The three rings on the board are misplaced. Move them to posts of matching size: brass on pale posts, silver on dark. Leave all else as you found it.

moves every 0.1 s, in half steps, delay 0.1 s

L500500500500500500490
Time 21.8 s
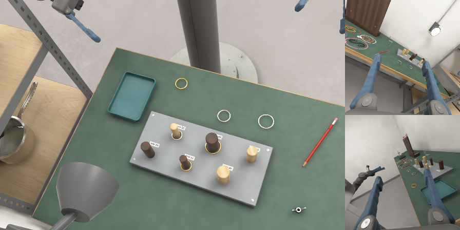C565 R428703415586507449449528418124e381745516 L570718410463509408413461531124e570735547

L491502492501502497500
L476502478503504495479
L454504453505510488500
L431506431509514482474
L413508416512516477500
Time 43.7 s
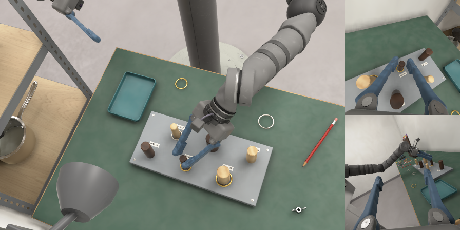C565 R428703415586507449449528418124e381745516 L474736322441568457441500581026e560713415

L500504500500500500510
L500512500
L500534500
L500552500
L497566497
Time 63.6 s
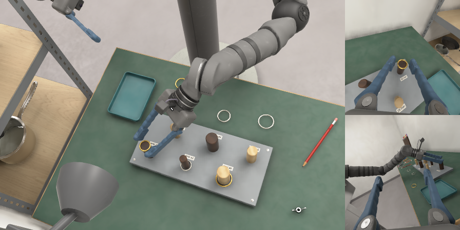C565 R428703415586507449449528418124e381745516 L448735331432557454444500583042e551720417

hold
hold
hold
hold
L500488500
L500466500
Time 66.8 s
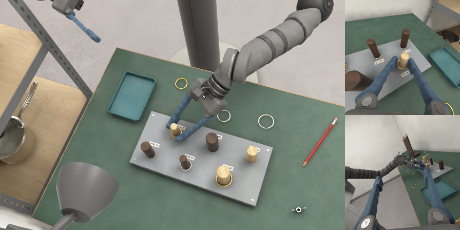C565 R428703415586507449449528418124e381745516 L467750345432557455444500583031e570730432

hold
L500502500
hold
hold
L500482500
L500462500
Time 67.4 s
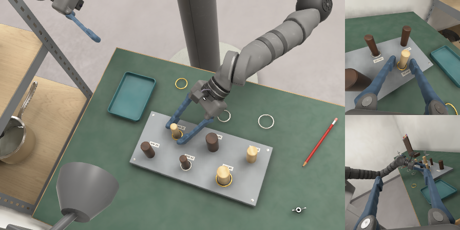C565 R428703415586507449449528418124e381745516 L467750345432558455445500583042e570730432

L500432500
L500410500
L504394501
L511386507500500500540e515454468
L527388519500500500540
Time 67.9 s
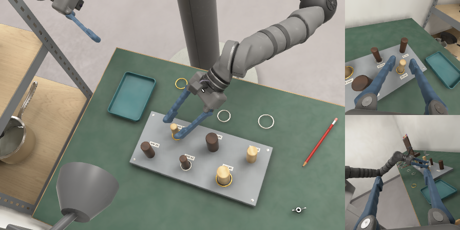C565 R428703415586507449449528418124e381745516 L468734345432557454444500583042e572723426

L545392530500500500540
L561408540500500500540
L566428544500500500540
L559450540500500500540
L547470531502502499540
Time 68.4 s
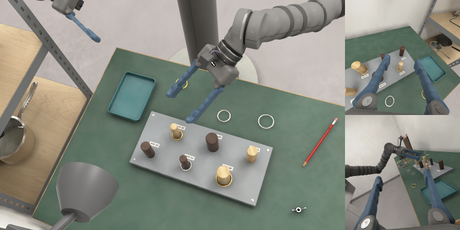C565 R428703415586507449449528418124e381745516 L479713353432557453444501583099e584715426

L529486520500502500525
hold
hold
L500500500
hold
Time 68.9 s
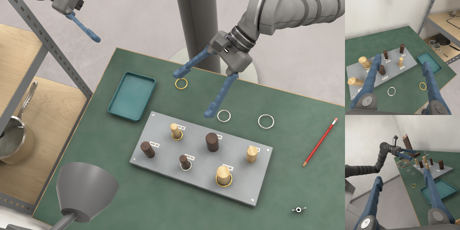C565 R428703415586507449449528418124e381745516 L483712355432557454444501583124e587714428

hold
hold
hold
hold
hold
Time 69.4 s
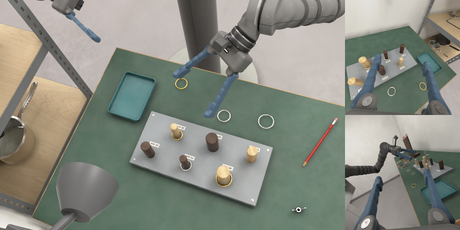C565 R428703415586507449449528418124e381745516 L483712355432557454444501583124e587714428

hold
hold
hold
hold
hold
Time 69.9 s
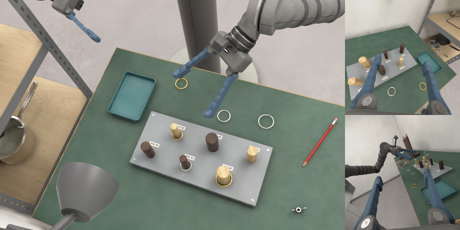C565 R428703415586507449449528418124e381745516 L483712355432557454444501583124e587714428

done
